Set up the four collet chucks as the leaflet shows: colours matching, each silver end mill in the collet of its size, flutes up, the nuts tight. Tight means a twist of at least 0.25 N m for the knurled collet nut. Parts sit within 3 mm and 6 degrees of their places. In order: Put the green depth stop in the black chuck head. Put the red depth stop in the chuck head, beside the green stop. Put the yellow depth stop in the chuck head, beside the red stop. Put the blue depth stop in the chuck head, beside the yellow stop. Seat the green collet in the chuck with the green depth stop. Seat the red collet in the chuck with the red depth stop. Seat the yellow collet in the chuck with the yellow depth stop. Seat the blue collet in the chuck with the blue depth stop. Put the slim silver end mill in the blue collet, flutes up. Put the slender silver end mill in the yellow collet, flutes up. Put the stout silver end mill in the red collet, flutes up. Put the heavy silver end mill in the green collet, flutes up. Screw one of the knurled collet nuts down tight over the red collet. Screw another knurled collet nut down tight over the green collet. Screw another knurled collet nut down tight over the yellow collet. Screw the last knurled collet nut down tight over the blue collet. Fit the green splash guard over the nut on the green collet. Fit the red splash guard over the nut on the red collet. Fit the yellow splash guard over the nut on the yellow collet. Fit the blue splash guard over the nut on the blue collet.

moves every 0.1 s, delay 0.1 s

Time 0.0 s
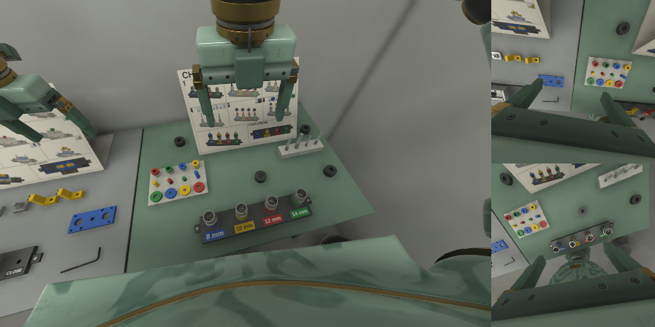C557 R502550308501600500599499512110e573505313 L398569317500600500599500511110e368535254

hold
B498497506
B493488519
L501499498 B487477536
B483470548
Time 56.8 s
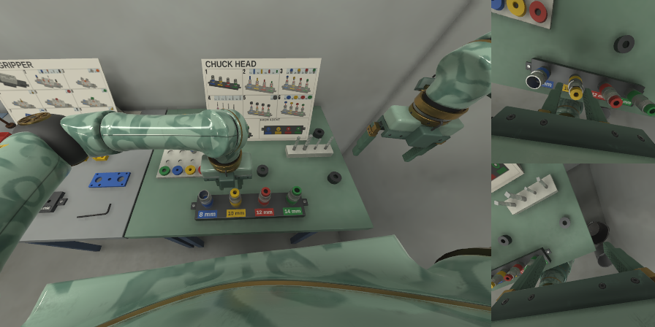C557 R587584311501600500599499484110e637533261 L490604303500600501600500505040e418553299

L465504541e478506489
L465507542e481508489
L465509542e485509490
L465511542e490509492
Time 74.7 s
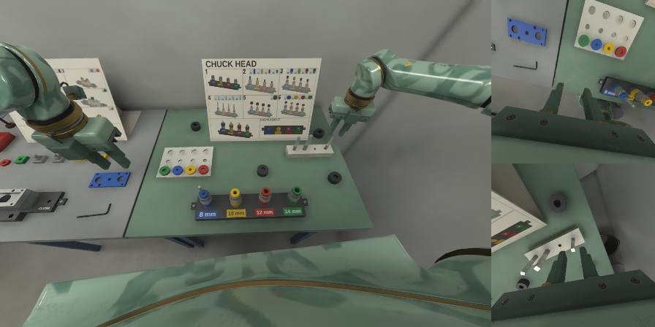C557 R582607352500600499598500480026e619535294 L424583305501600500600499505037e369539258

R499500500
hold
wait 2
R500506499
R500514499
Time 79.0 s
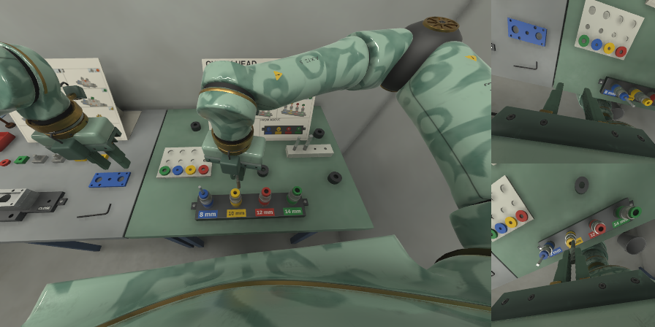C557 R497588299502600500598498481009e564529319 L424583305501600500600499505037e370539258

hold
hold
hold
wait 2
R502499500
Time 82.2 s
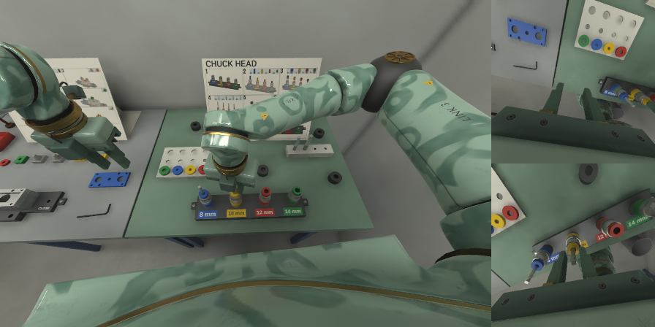C557 R495604298501600500598499481024e562539319 L424582305501600500600499505037e369539258

R501477501499500501504
R507476506499499501500
R515480513500498501500
R526488524500497500500
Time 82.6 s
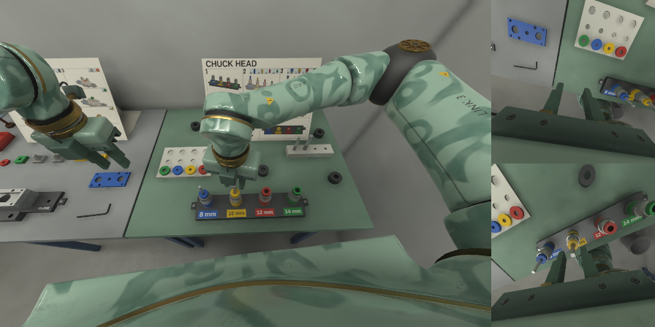C557 R496596299500600499598500481028e565535319 L424582305501600500600499505037e370539258

R535496534500496500500
R539501538500496500500
R540503539501496499500e541498489
R540505539501496499500
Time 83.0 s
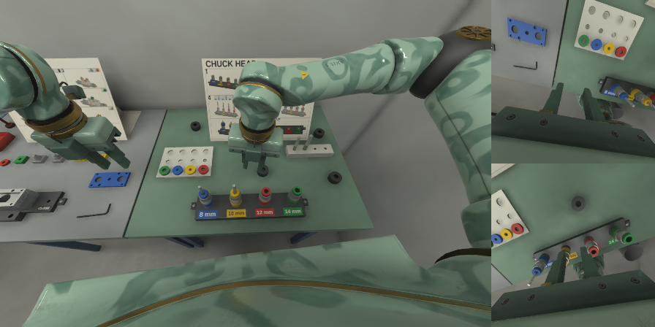C557 R510594312499600499599501486028e581531317 L424582305501600500600499505037e369539258

R540507538500496499500
R540508538500496499500
R539508538501496499500
R539510538501495500500
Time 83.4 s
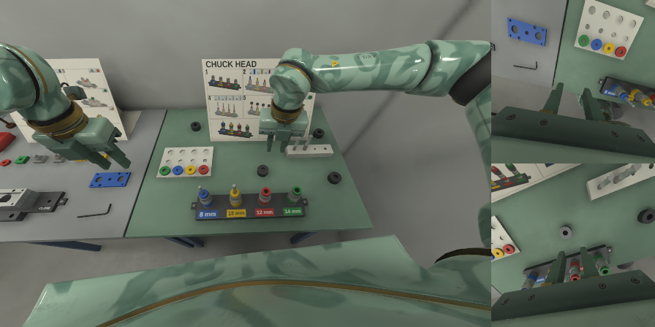C557 R527597329500600498600500493028e595531311 L424583305501600500600499505037e369539258

R540511537501496500500
R537513535501496499500
R533515532501496499500
R523513523
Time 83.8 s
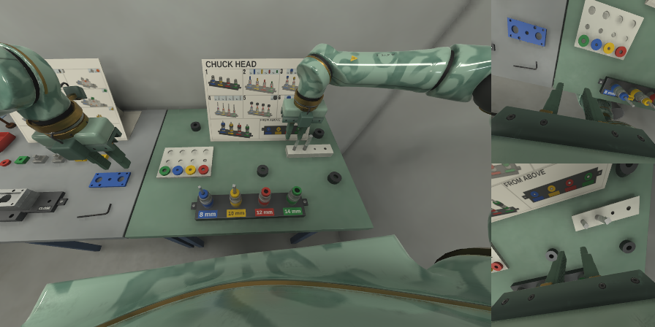C557 R543602345499600499600500499028e603532307 L424583305501600500600499505037e369539258

R514511513500499500500
R505506505500499499500
R501502501
hold
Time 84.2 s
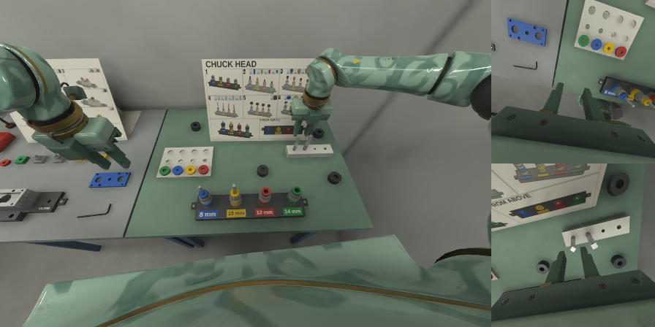C557 R551606351500600498600500502028e603534307 L424583305501600500600499505037e369539258

hold
hold
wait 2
R499499499
hold
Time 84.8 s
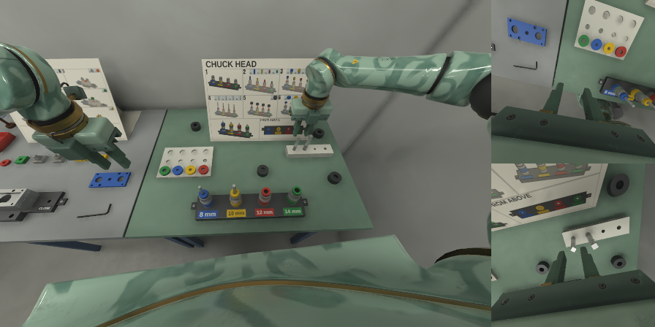C557 R551606351500600499600500502028e603534307 L424583305501600500600499505037e369539258

hold
hold
R501507500
R501514500
R501519500
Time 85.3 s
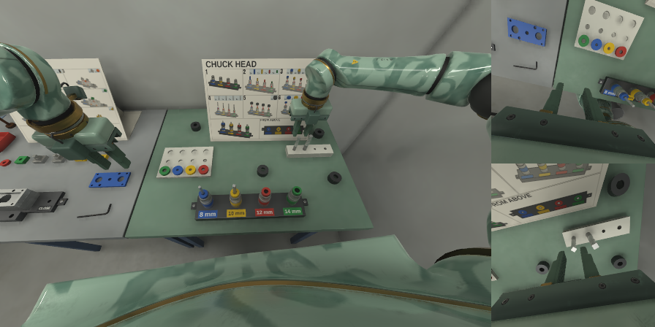C557 R551607351500600499600500502028e603534307 L424583305501600500600499505037e369539258

R500520500
R500516500
R500510499
R500505500
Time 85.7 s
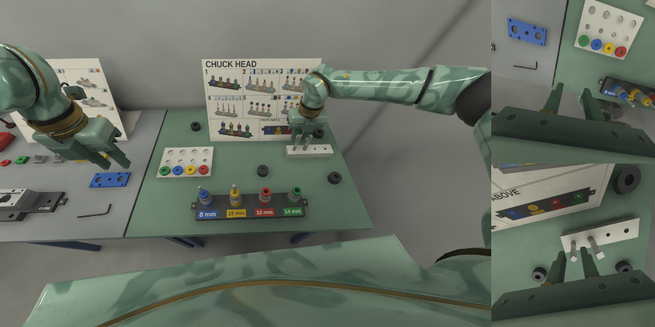C557 R551616351500600499600500502028e602539308 L424583305501600500600499505037e369539258

hold
hold
R500499499500500500479
hold
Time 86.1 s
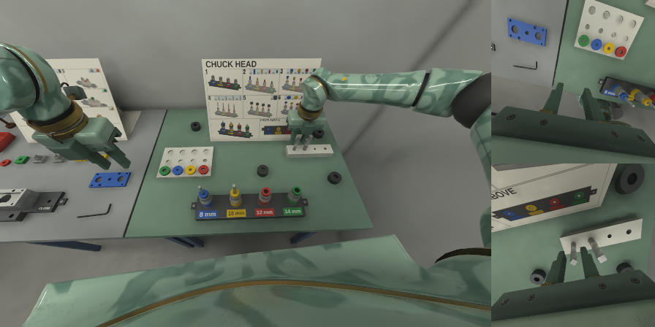C557 R551617352500600499600500502028e602539308 L424583305501600500600499505037e369539258

hold
hold
R500498500
R500490500501500500500
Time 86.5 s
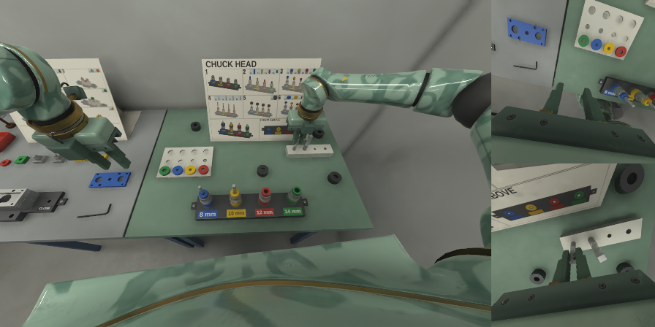C557 R551617351500600499600500502011e602539308 L424583305501600500600499505037e369539258

R500479499
R498470495
R494465489
R485465477
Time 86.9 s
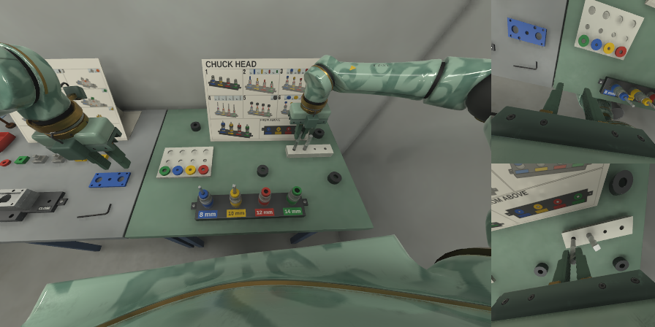C557 R550608350500600500600500502011e603535307 L424583305501600500600499505037e369539258

R478468465
R474473458
R473478456
R471483454
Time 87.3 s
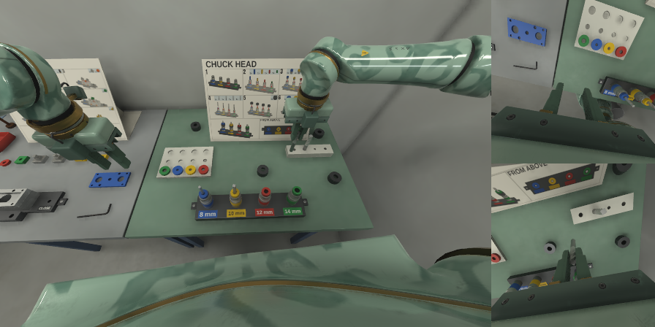C557 R541595335501600500600499502011e605528306 L424583305501600500600499505037e369539258

R470485452
R470487452
R470489452
R470492453
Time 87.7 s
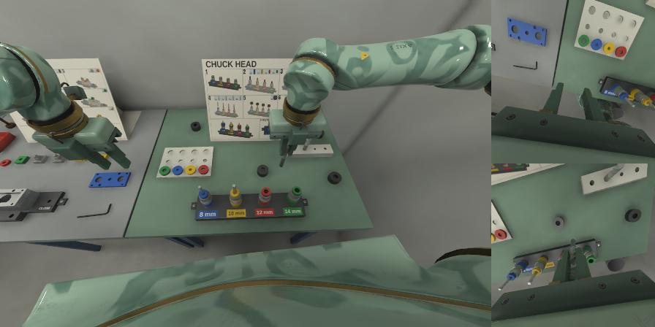C557 R528589316501600500600499502011e600526309 L424583305501600500600499505037e369539258

R473494457
R479497467
R487500479
R494501490
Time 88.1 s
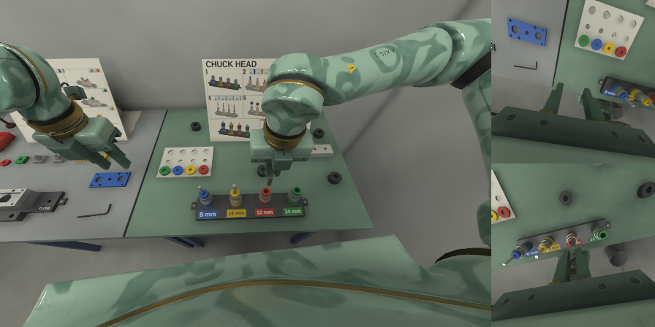C557 R518587300501600500600499502011e588525314 L424583305501600500600499505037e370539258

hold
R500500499
hold
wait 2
R500505499e499507501
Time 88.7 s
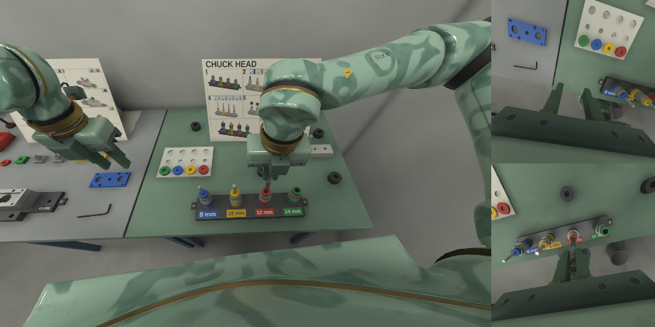C557 R517587299501600500600499502011e586526315 L424583305501600500600499505037e369539258

R500509499
R500509499
R500507499
R500506499
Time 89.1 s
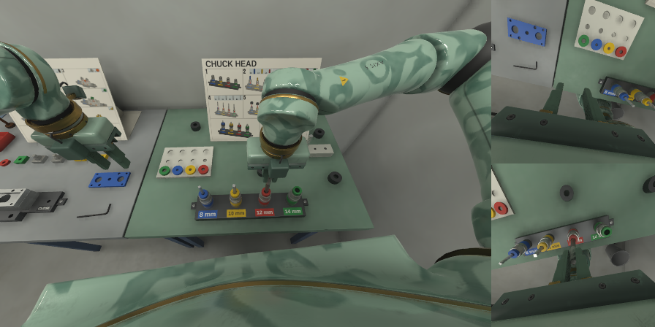C557 R517590298501600500600499502011e586528315 L424583305501600500600499505037e369539258

R500506499
R500512500
R500518500
R500521500
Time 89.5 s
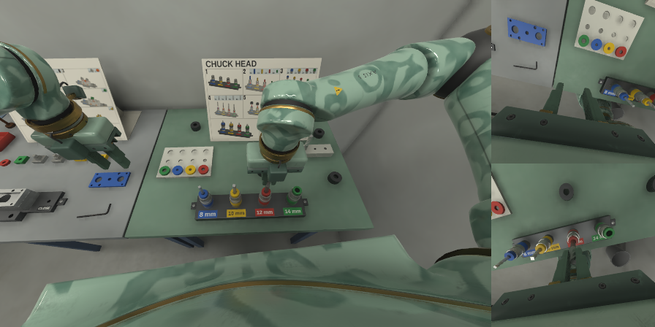C557 R517594298501600500600499502011e586530315 L424583305501600500600499505037e369539258

R500520500
R500515500
R500510500
R500505499
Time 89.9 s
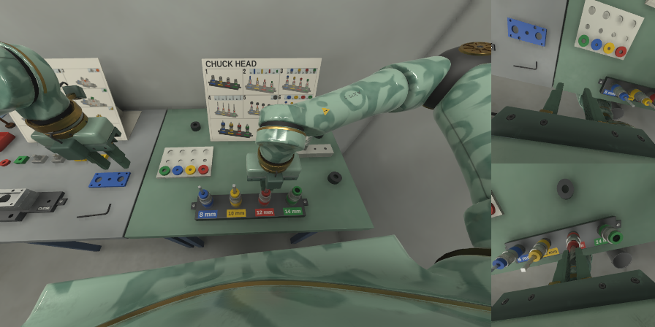C557 R517602298501600500600499502011e585535316 L424583305501600500600499505037e369539258

hold
hold
hold
R500501500499500500515
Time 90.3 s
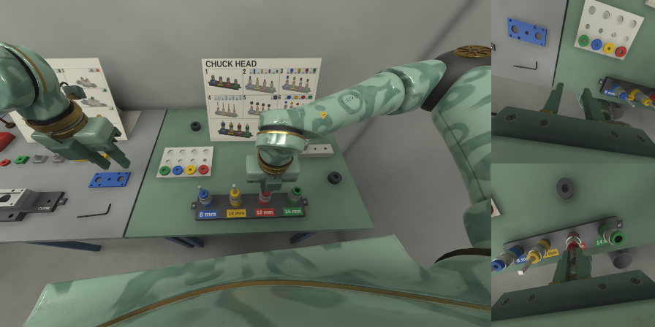C557 R517604298501600500600499502011e585536316 L424583305501600500600499505037e369539258

hold
R500500500500500500500
hold
R500493499
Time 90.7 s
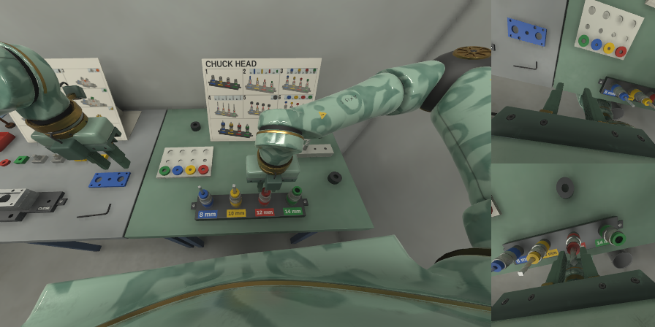C557 R517604298501600499600499502026e585536316 L424583305501600500600499505037e369539258

R500483499500500501500
R502477502500500501504
R506478506
R513483515
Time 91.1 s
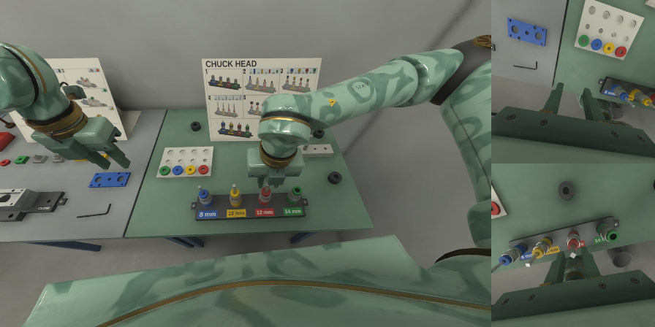C557 R518597299500600500600500502030e586533315 L424583305501600500600499505037e369539258

R523490528
R531496537
R534500540
R533503539
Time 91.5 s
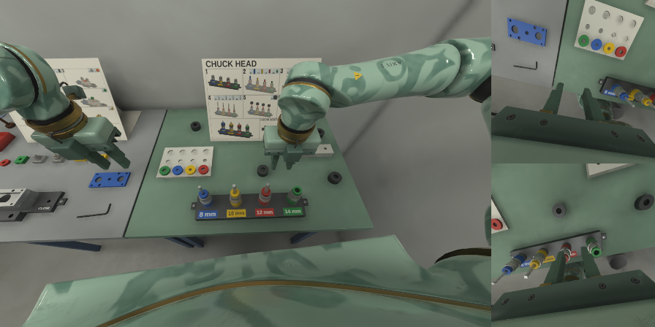C557 R528593311500600499600500502030e597528310 L424583305501600500600499505037e369539258

R532505540
R533507540
R533508539501501499500
R533508539
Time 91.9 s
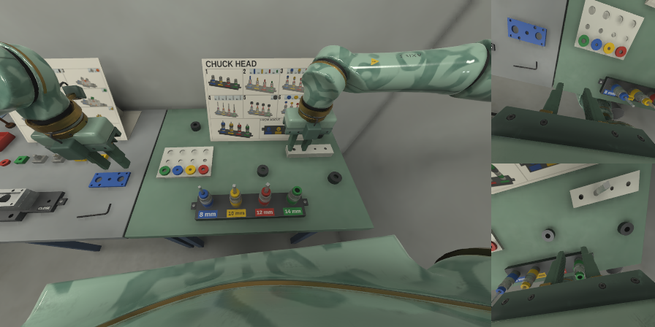C557 R542596328499600499600501502030e607528304 L424583305501600500600499505037e369539258

R533510539
R530512537
R528513534
R523513527
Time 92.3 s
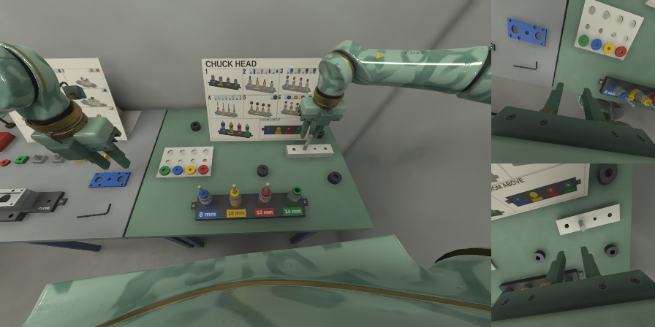C557 R556600345499600499600501501030e610530302 L424583305501600500600499505037e369539258

R514511517
R506508508
R501503503
R500501501500501500500
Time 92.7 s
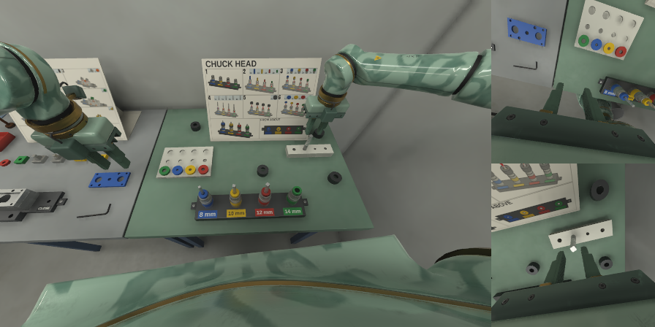C557 R561605351500600499600500501030e610532302 L424583305501600500600499505037e369539258

hold
hold
R500506499
R500513499
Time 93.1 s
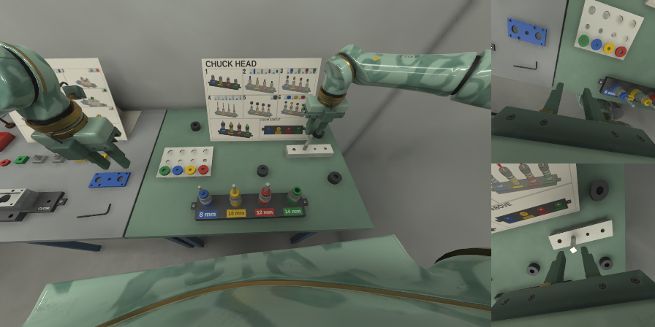C557 R561605352500600499600500500030e610532302 L424583305501600500600499505037e369539258

R500519499
R500520499
R500516499
R500510500
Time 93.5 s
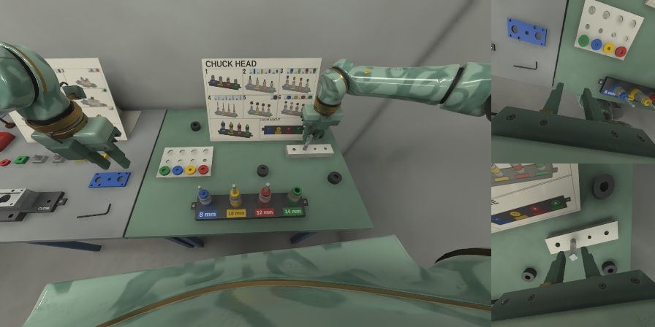C557 R561613351500600499600500501030e609536303 L424583305501600500600499505037e369539258

R500505500
hold
hold
R500499499500500500478
hold
